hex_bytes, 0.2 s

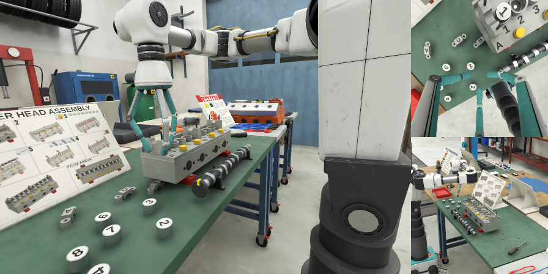R -118 137 477, 0 100 1, 100 0 -3, 43, tips 0 -28 199, 24 14 200, -24 14 199. Base. Camera 1083, -1 23 97, 100 4 0

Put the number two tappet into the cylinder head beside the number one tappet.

5BF86F9A880080980EC12800800800800800800800800800800800800
